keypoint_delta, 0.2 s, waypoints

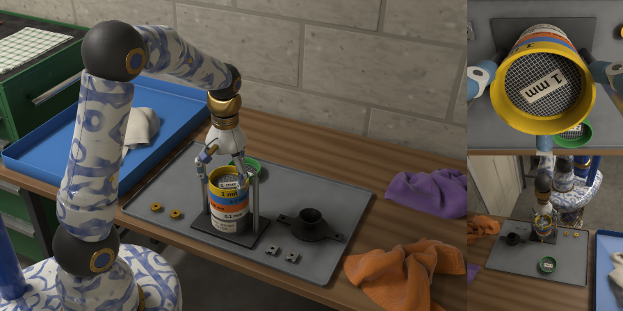R -34 759 978, 1 100 1, -52 0 85, 88, tips 0 -55 147, 45 25 146, -43 24 147. Base. Camera 912, -2 58 81, 100 3 0

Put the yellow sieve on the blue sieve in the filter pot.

R500501500502501496498500504t500498500i501500500m499500500 B500500500
